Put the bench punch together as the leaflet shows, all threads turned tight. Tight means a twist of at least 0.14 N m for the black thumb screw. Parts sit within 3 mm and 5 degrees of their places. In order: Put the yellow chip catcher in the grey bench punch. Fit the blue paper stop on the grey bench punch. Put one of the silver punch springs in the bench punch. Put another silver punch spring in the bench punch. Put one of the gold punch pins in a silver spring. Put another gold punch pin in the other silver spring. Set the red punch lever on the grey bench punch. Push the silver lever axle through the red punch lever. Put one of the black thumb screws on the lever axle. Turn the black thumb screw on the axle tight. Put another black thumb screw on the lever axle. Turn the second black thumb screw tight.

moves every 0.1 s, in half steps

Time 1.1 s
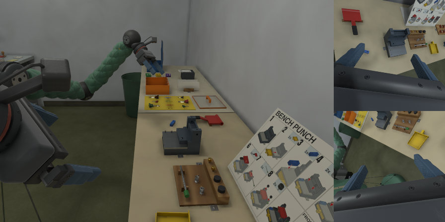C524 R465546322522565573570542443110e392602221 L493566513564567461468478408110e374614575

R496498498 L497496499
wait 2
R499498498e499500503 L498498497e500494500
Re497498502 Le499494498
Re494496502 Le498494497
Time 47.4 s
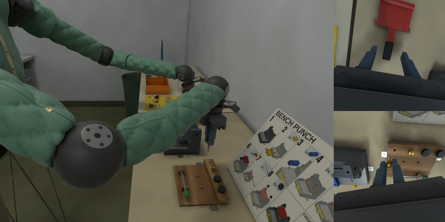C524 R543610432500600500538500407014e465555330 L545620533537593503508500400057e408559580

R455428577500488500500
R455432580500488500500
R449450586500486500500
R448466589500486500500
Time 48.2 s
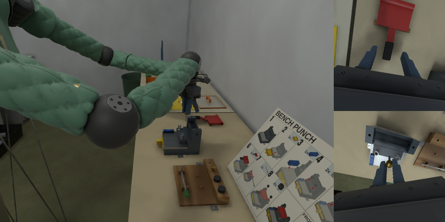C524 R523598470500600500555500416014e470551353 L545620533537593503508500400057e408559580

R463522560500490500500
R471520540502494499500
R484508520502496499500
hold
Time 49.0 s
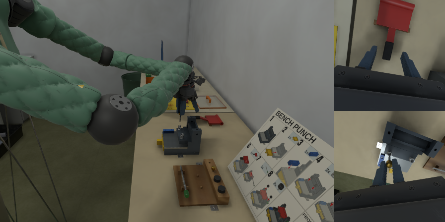C524 R519605478500600500559500419014e468554361 L545620533537593503508500400057e408559580

R496544498
R497536499
R499518498
hold
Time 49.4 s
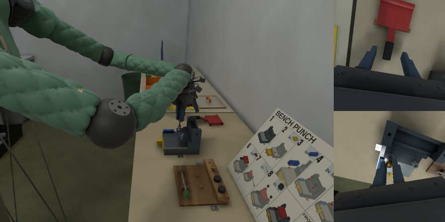C524 R519612478500600500559500419014e467557362 L545620533537593503508500400057e408559580

R498496497
hold
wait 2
R497498499
R497502499
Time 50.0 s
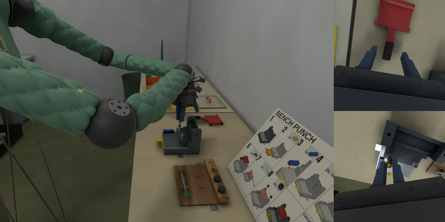C524 R519612478500600500559500419014e467557362 L545620533537593503508500400057e408559580

R499506498
R498508497
R496508498
R497508499
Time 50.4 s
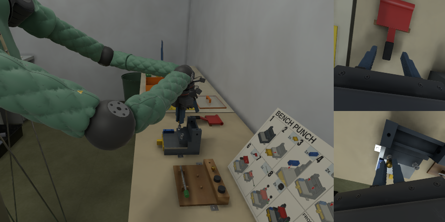C524 R519614478500600500559500419014e466557362 L545620533537593503508500400057e408559580

R497508499
R496508498
R498508497
R499508498
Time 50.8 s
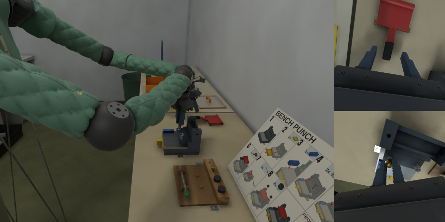C524 R519617478500600500559500419014e466558362 L545620533537593503508500400057e408559580

R497506499500500500512
hold
hold
hold
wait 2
